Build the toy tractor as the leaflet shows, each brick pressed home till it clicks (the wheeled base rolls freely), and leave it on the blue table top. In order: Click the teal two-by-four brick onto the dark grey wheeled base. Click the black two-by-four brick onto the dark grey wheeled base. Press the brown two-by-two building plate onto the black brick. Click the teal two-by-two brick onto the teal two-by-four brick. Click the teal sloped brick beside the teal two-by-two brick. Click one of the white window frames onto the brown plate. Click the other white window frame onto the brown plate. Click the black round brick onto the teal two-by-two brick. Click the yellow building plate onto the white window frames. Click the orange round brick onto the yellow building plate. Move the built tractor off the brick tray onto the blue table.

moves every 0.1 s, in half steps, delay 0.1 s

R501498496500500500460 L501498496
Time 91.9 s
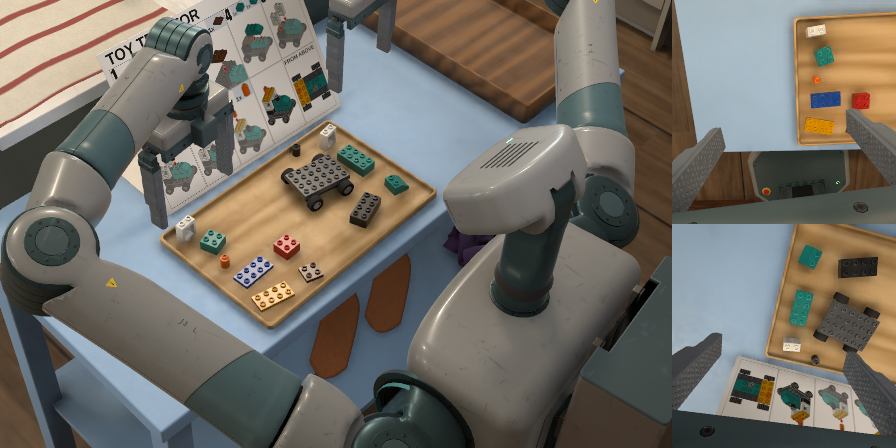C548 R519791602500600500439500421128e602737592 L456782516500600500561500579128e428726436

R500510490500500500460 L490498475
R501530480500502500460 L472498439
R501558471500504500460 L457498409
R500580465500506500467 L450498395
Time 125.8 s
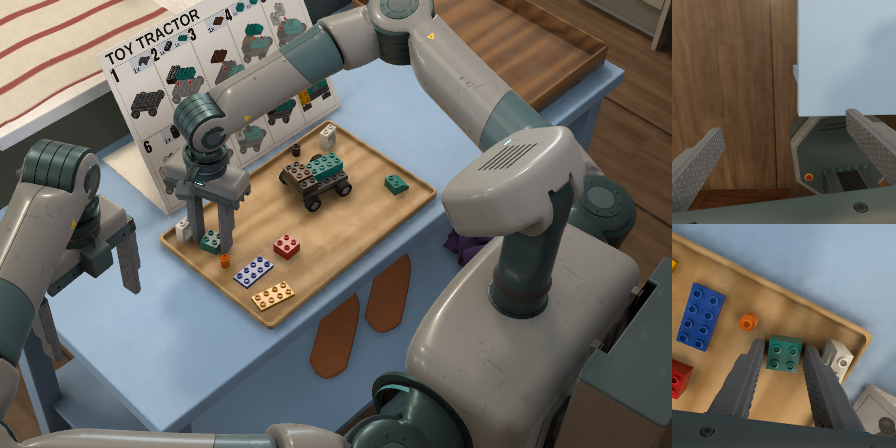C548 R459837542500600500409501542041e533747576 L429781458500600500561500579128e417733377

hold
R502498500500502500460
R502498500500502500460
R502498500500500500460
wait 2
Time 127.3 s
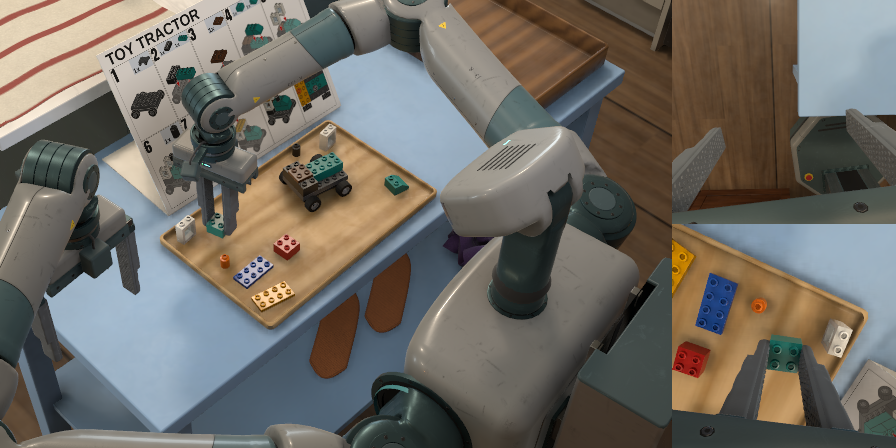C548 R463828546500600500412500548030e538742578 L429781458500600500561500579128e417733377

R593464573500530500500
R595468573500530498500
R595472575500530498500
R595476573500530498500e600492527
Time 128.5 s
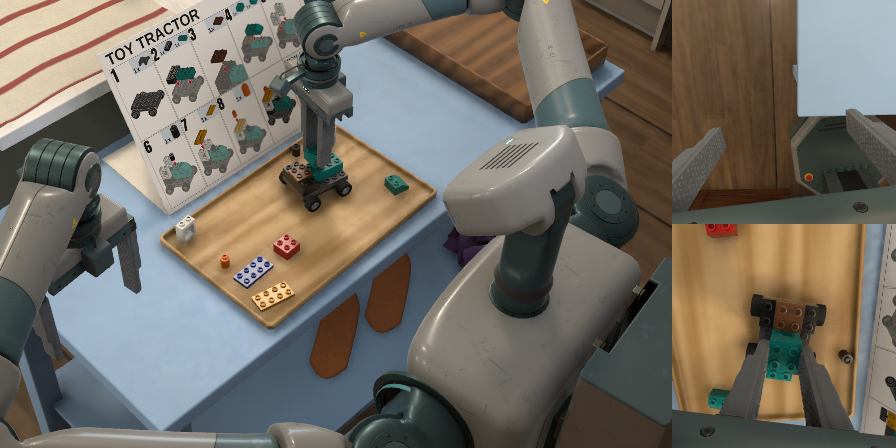C548 R501820577501600500441500581030e584738592 L429781459500600500561500579128e417733377

hold
hold
R500508498
R500516498500502502500
R500518498
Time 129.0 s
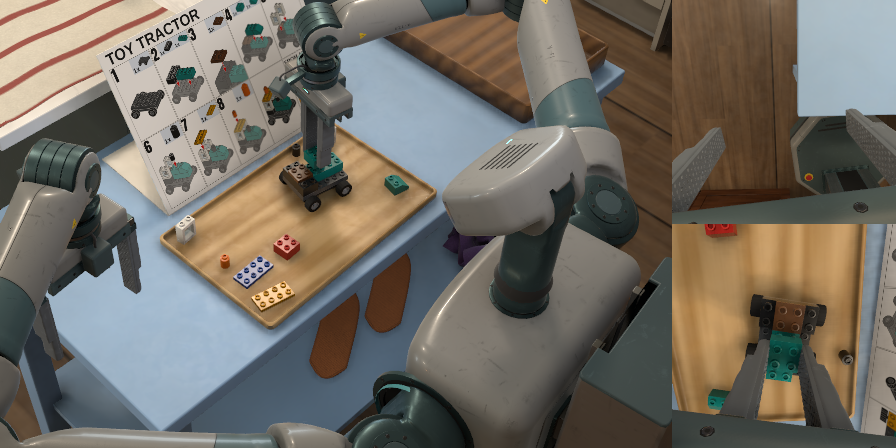C548 R501821577501600500441500581030e584739592 L429781459500600500561500579128e417733377

R500512498
R502506499500500500500
R502504499
R500508498
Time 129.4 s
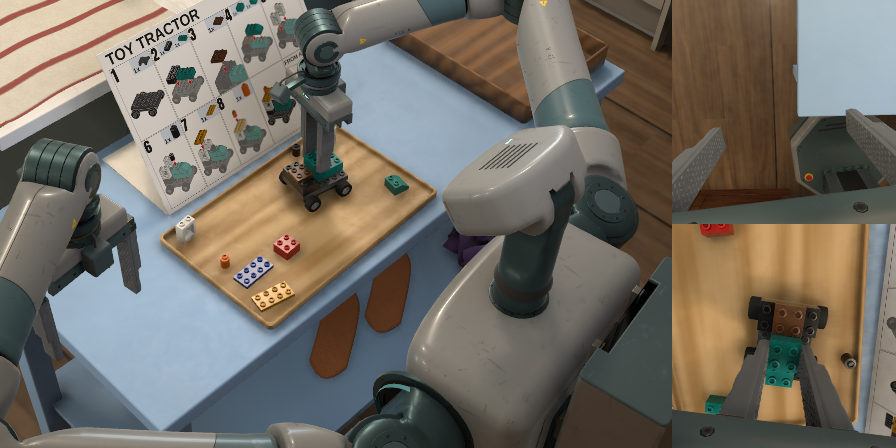C548 R501824577500600500442500581030e584740592 L429781459500600500561500579128e417733377

R500512498
R500516498
R502520500
R502518500
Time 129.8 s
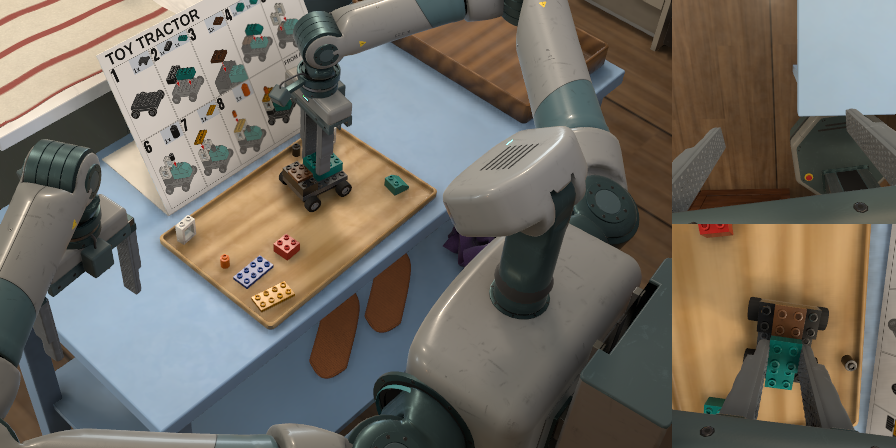C548 R501825577500600500442500581030e584741593 L429781458500600500561500579128e417733377

hold
R504516501
hold
hold
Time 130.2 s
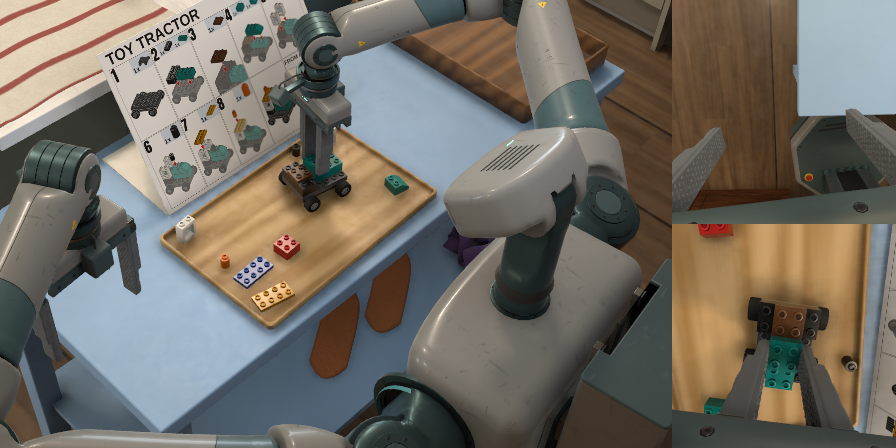C548 R501825577500600500442500581030e583741593 L429781458500600500561500579128e417733377

hold
R504508501
R504500501500500500510
R504498501500500500507
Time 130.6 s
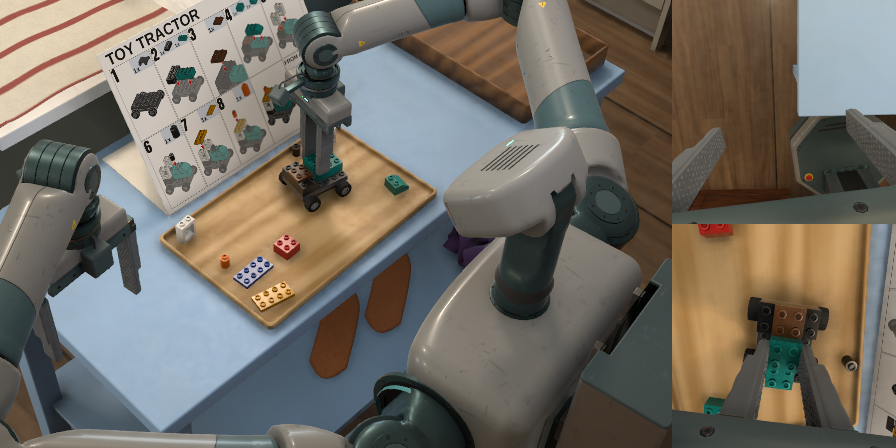C548 R501825577500600500442500581038e583741593 L429781458500600500561500579128e417733377

hold
hold
R501488496
R500454498
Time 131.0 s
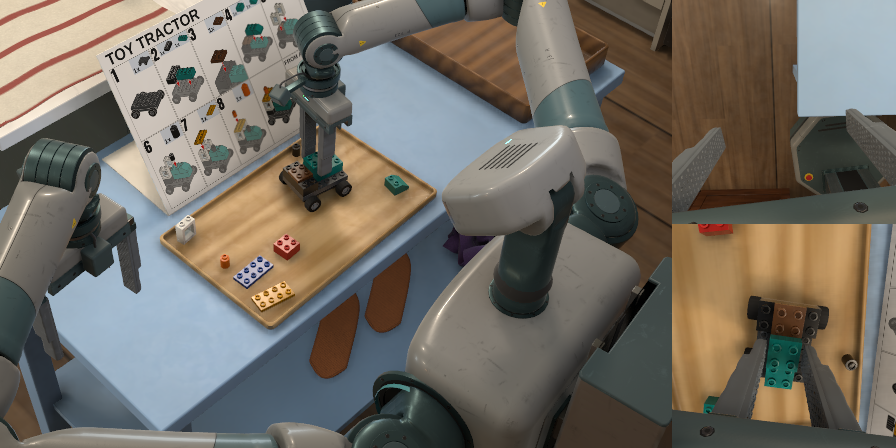C548 R501824577500600500442500581037e584741593 L429781459500600500561500579128e417733377

R506420500e510460492
R537432501
R572472499
R597512501
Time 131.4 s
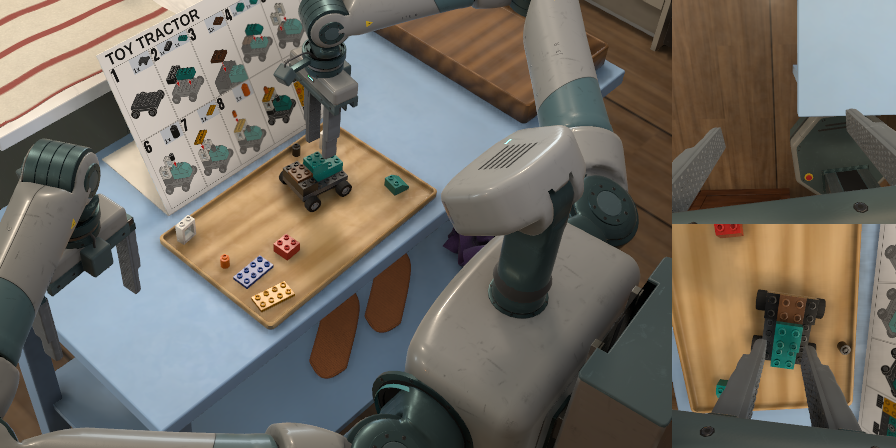C548 R505814577500600500442500581037e587736592 L429781458500600500561500579128e417733377

R602530503500502500504
R600538502
R597542501
R589546499
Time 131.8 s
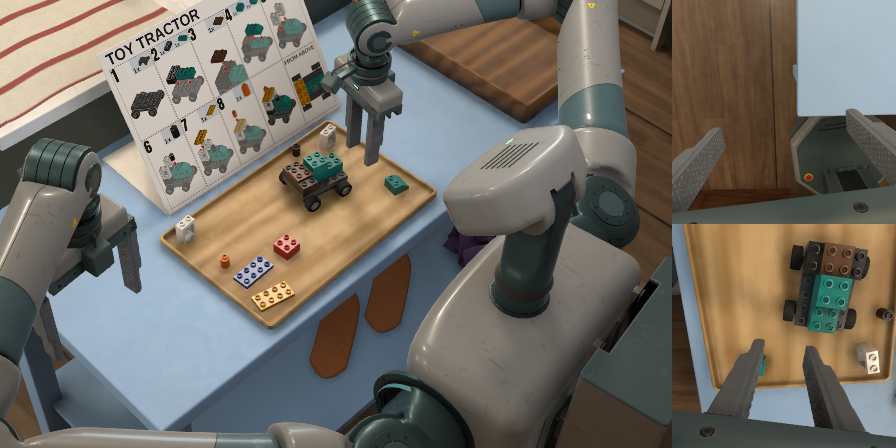C548 R523819578499600500443500582041e605741592 L429781459500600500561500579128e417733377

R581548499
R558542500
R535532500500502498500e524510496
R516518500e504504499
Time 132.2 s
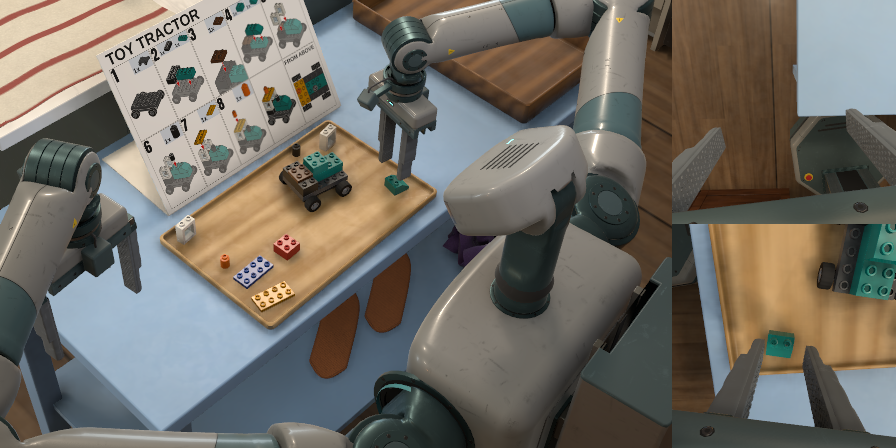C548 R536828579500600500443500582041e619748591 L429781459500600500561500579128e417733377

Re500498500
hold
R500498498
hold
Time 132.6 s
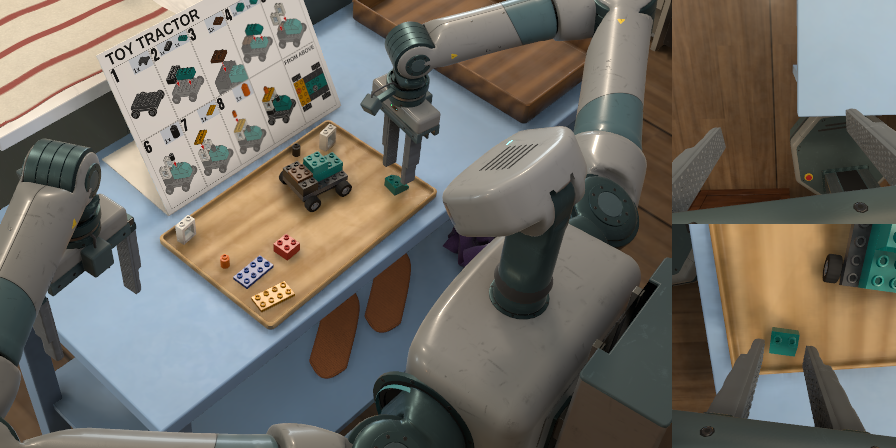C548 R537830579500600500443500582041e621749590 L429781459500600500561500579128e417734377

hold
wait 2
R499498496
hold
hold
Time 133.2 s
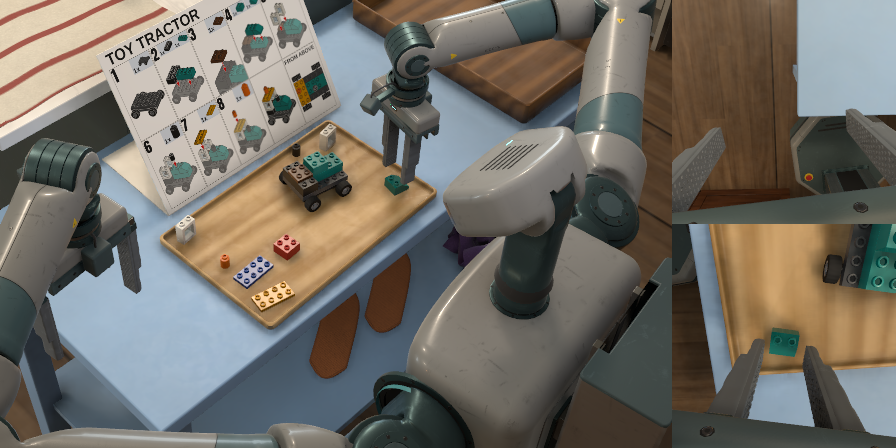C548 R537830579500600500443500582041e620749591 L429781459500600500561500579128e417734377

hold
R502522499
R502544500
R502546500
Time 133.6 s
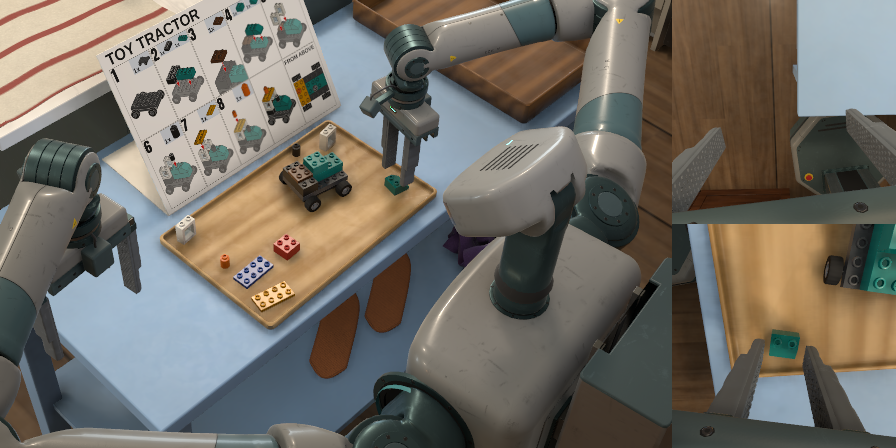C548 R537832579500600500443500582041e620749591 L429781459500600500561500579128e417734377

R500528498
R500510498
hold
hold
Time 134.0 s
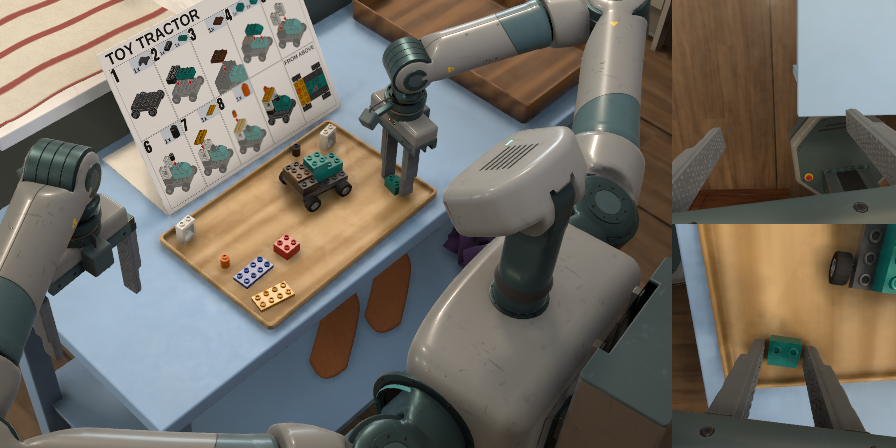C548 R537837579501600500443500582041e619751591 L429781459500600500561500579128e417734377

hold
R500498498500498500460
hold
hold
hold
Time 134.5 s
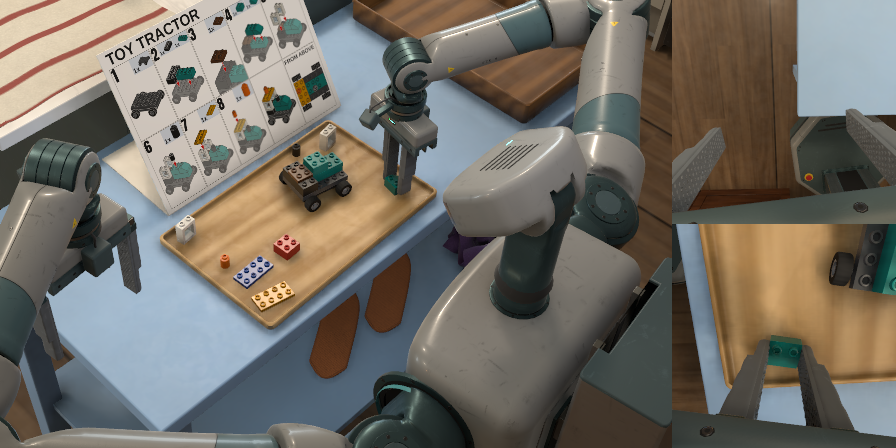C548 R537837579501600500443500582030e619751591 L429781459500600500561500579128e417734377

R502494499
R502474499
R496450499
R468432502
R437426505e440456510
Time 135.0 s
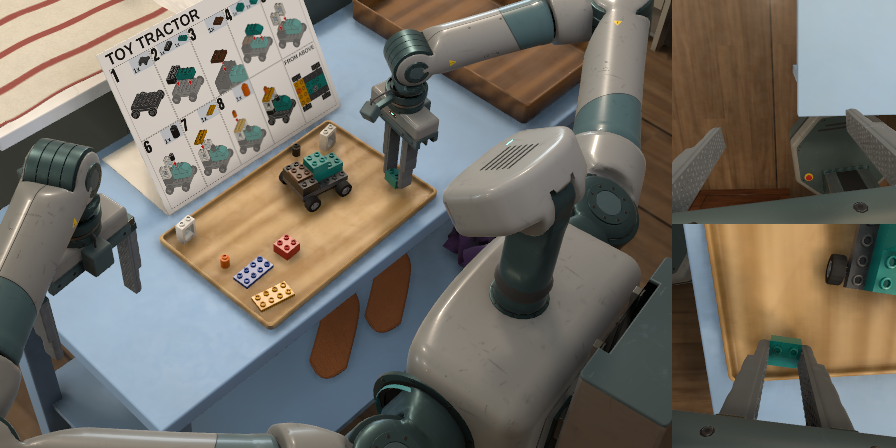C548 R537832579500600500443500582030e620750591 L429781459500600500561500579128e417734377

R412430507e408450512
R401438508e403450509
R401450508500498500500
R407460508
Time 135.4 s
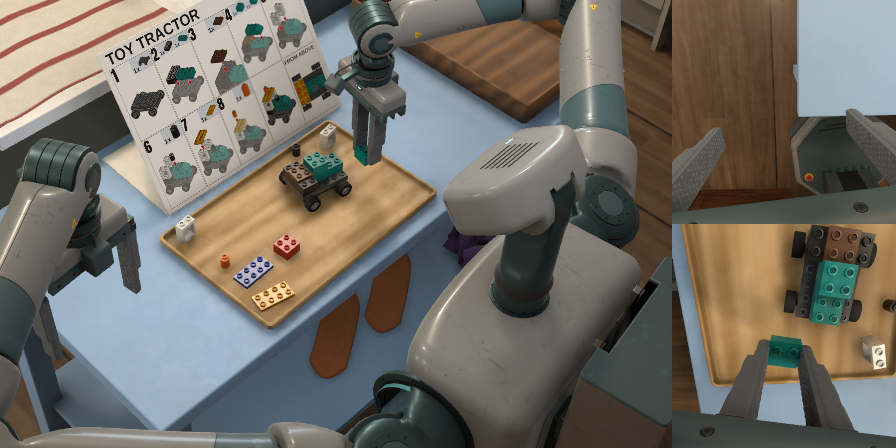C548 R521820580501600500443501582030e606742592 L429781459500600500561500579128e417733377

R428480507
R452498504
R477504502
R492502500
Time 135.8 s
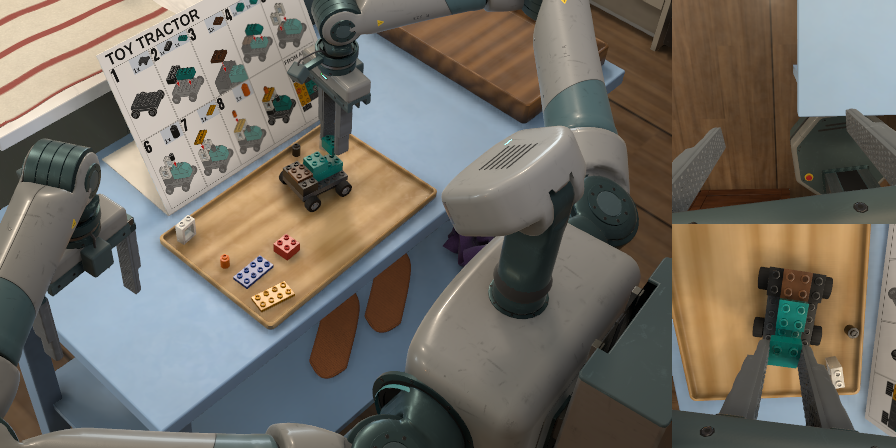C548 R508817582501600500442501581030e592738592 L429781459500600500561500579128e417733377

hold
hold
hold
R502506499
R502514499
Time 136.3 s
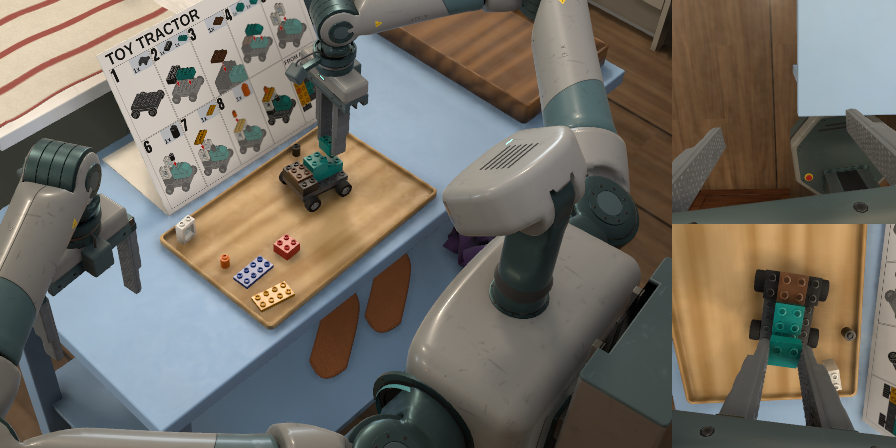C548 R508817582501600500442500581030e591739592 L429781459500600500561500579128e417733377

R502518499
R500518498
R500516498
R500516498
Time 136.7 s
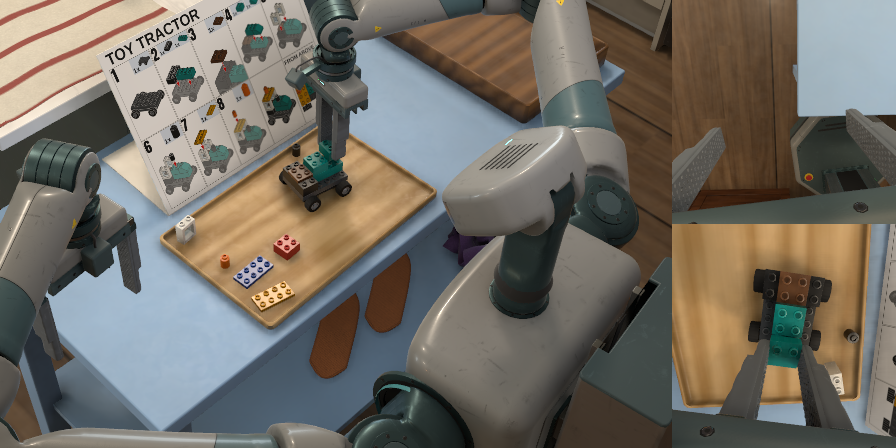C548 R508820582501600500442501581030e591740593 L429781459500600500561500579128e417733377

R500512498
R500508498
R500504498
R500504498
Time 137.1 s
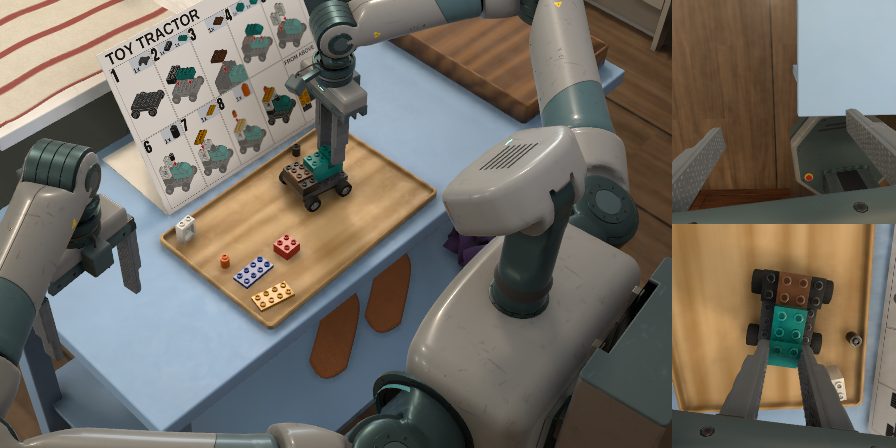C548 R508823582501600500442501581030e591741593 L429781459500600500561500579128e417733377

R502504499
R502504499
hold
hold
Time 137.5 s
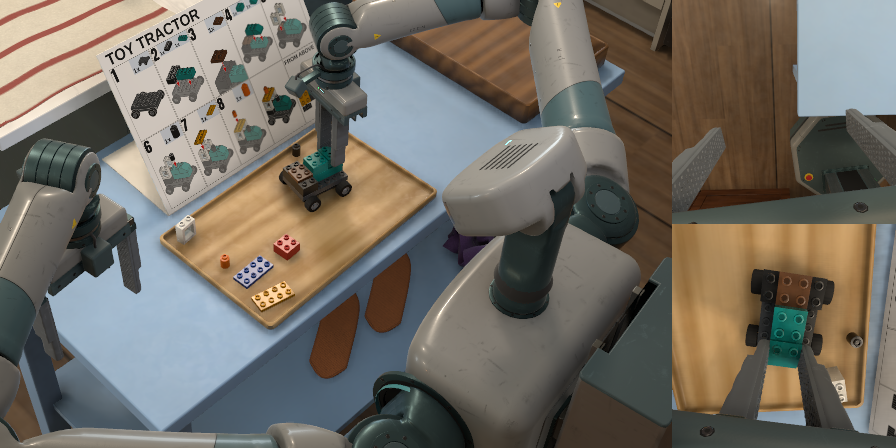C548 R508824582501600500442500581030e591742593 L429781459500600500561500579128e417733377

R502508499
R502512499
R502516499
R502518499500500500500
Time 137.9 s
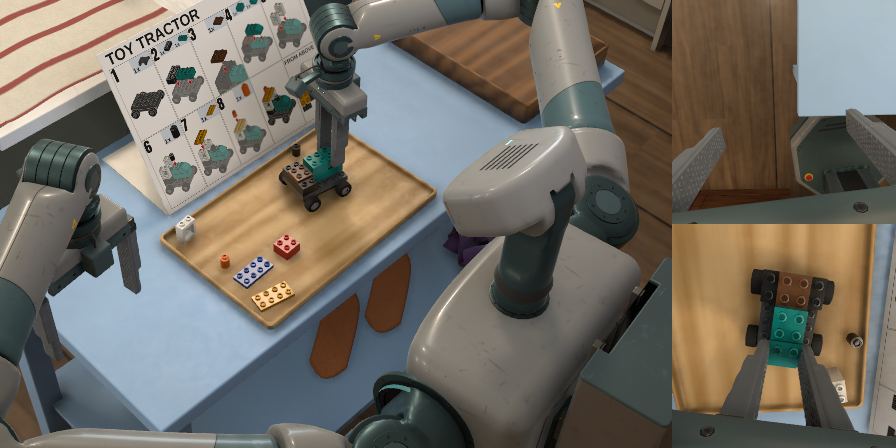C548 R507824582500600500442500581030e591742593 L429781458500600500561500579128e417733377

R502516500
hold
R504516501
hold
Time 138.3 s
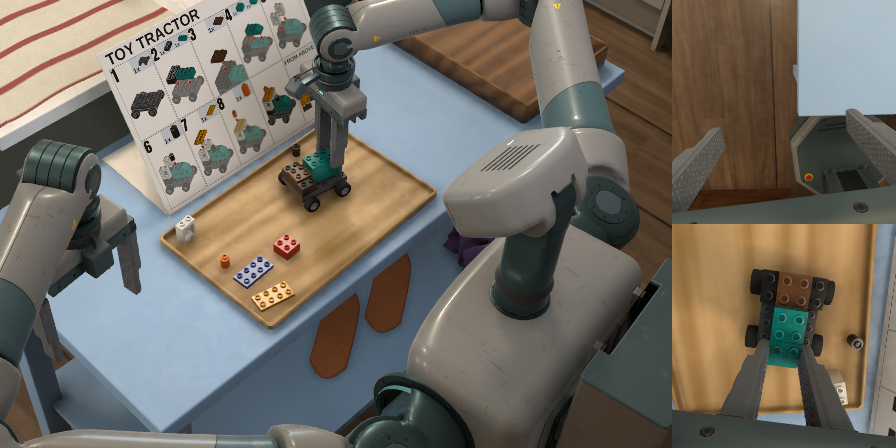C548 R507825581500600500442500581030e590742593 L429781458500600500561500579128e417733377

hold
R504506501e498496500
R504500501500500500510
R504498501500500500507
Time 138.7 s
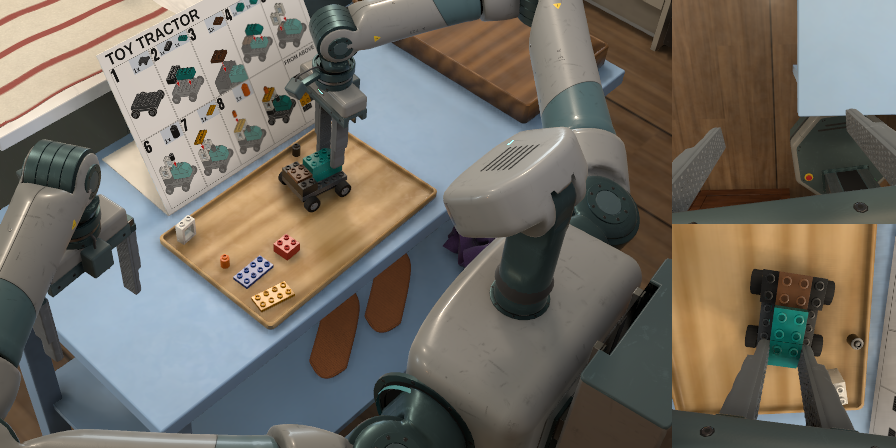C548 R507825581500600500442500581030e590742593 L429781458500600500561500579128e417733377

hold
R502494499
R503488497
R500454498
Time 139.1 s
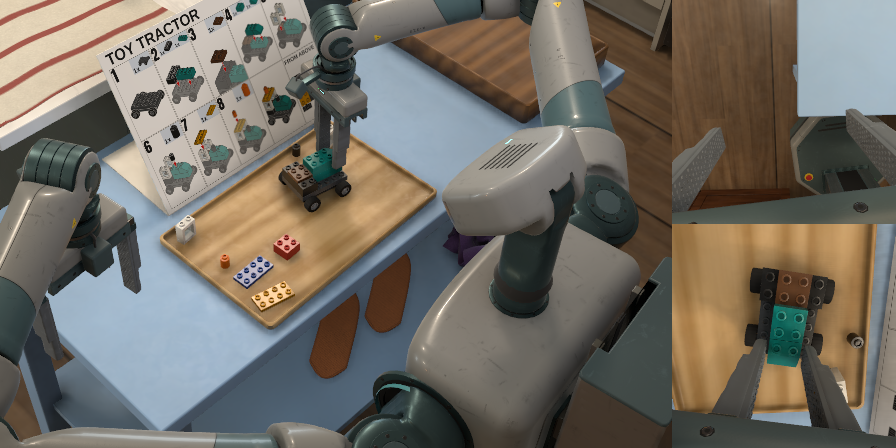C548 R508825582500600500442500581037e591741593 L429781459500600500561500579128e417733377

R500422506500498500500
R496436542500488500500
R494480581500474500500
R493526601500466500500e484520504
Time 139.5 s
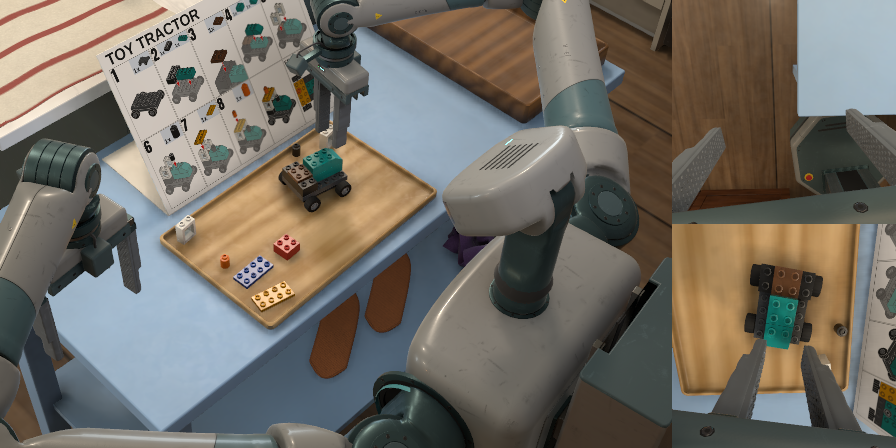C548 R507814586500600500438500579037e592738592 L429781458500600500561500579128e417733377

R494550598500464500488
R497552569502464500500
R500544541502464500500
R500524518502476500500
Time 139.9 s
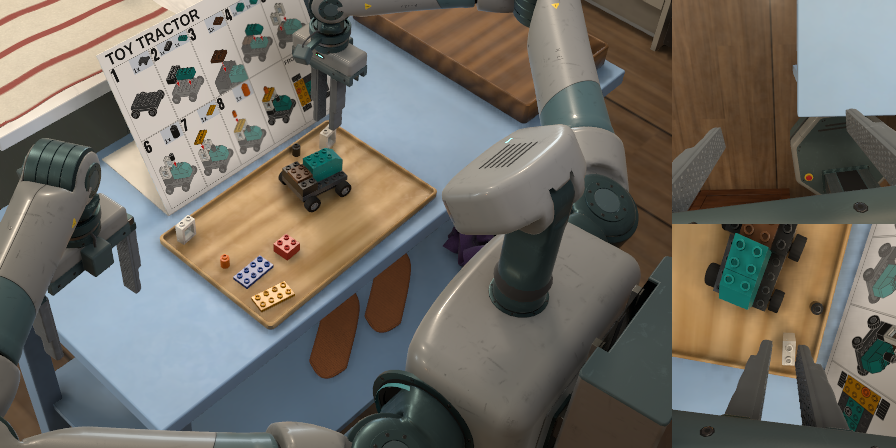C548 R506823602500600499422501563025e590742593 L429781459500600500561500579128e417733377

R500510506502488500500
hold
hold
hold
hold
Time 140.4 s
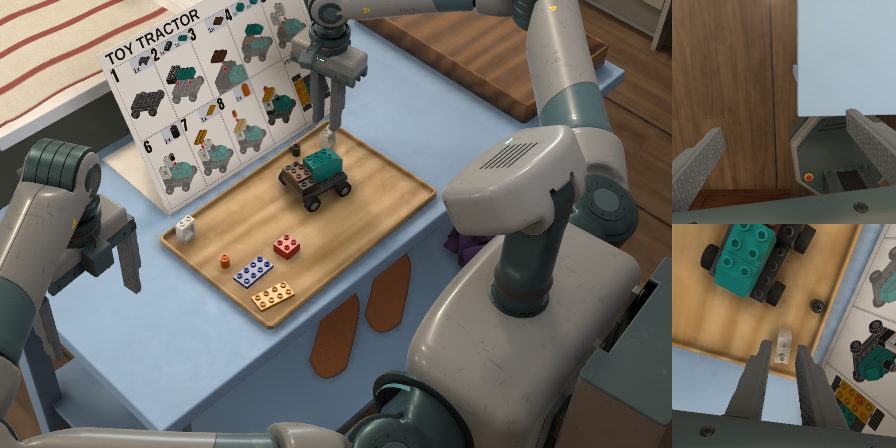C548 R506825604500600500417500556025e590744594 L429781459500600500561500579128e417733377

hold
R500504498
R500514498
R500536498
R500554498
R500550498
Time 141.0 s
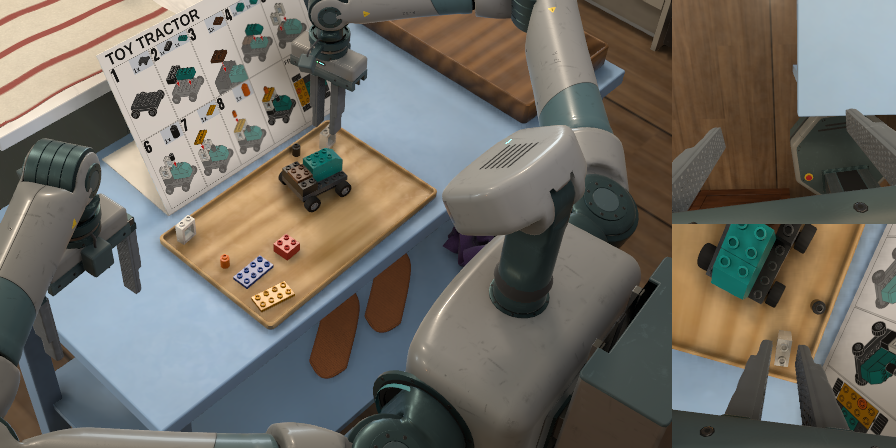C548 R506828604500600500417500556025e589746594 L429781459500600500561500579128e417733377

R502530499
R500510498
hold
hold
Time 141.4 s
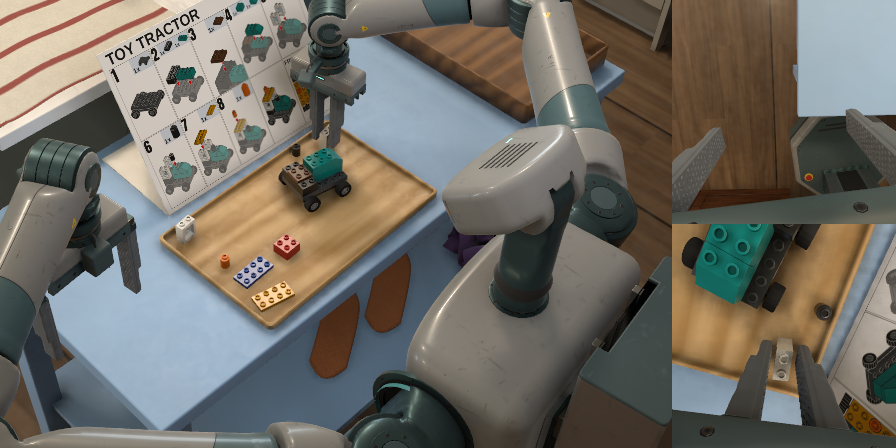C548 R506835604500600500417500556025e589749594 L429781459500600500561500579128e417733377

hold
R500498498500502500475
hold
hold
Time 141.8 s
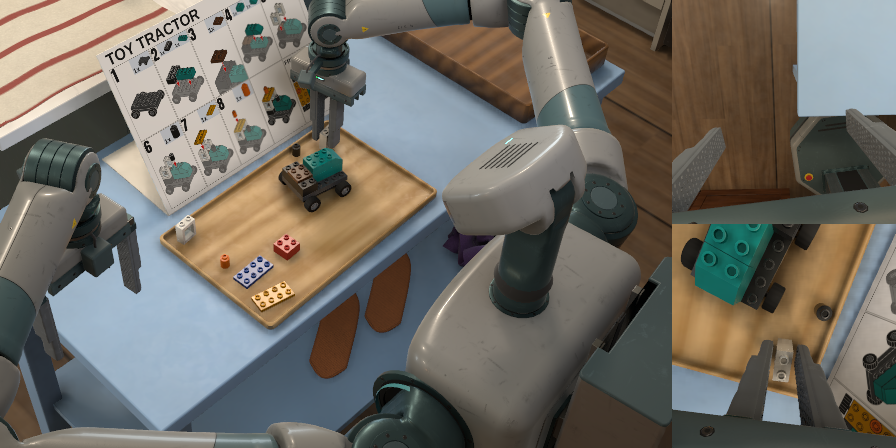C548 R506835604500600500417500556014e588749594 L429781459500600500561500579128e417733377

R502498499
R502494499
R502474499
R498450493e495476497
R483432469500512500500e483462494
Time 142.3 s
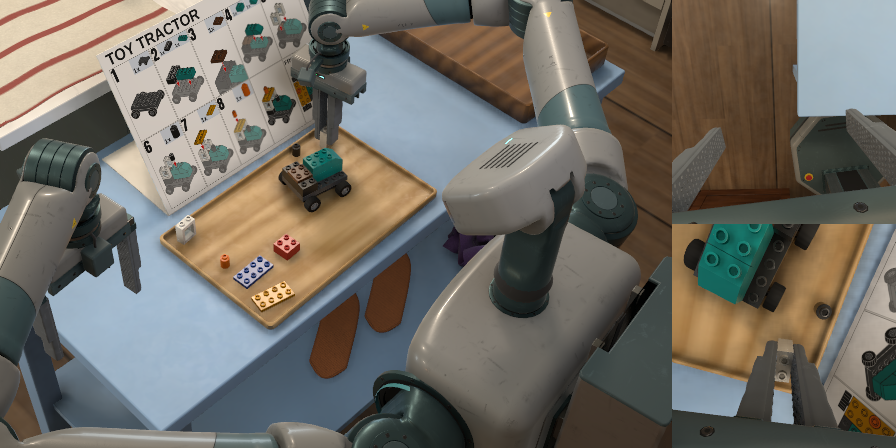C548 R506833604500600500418500557015e589749594 L429781459500600500561500579128e417733377

R465424440500524500500
R452428418500532500500
R446436408500532500500
R446450408500532500500
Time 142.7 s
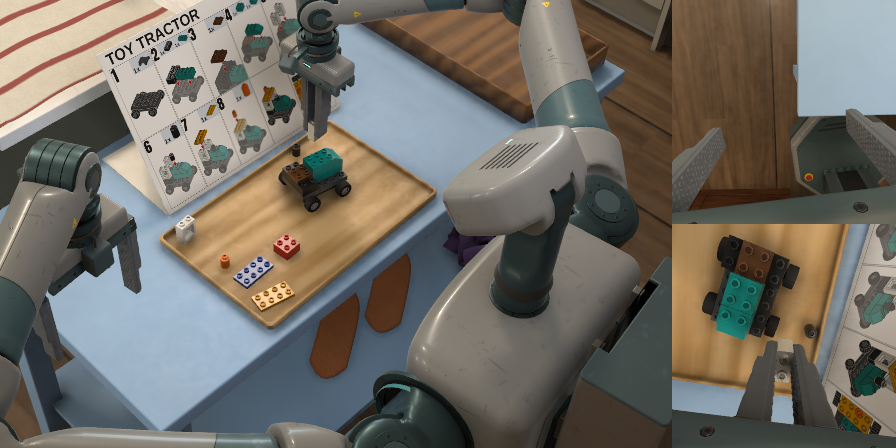C548 R499820593500600500427500568015e585741593 L429781459500600500561500579128e417733377

R451462414500530500500
R463482433498524500500e450478487
R475498453498516500500
R488504474
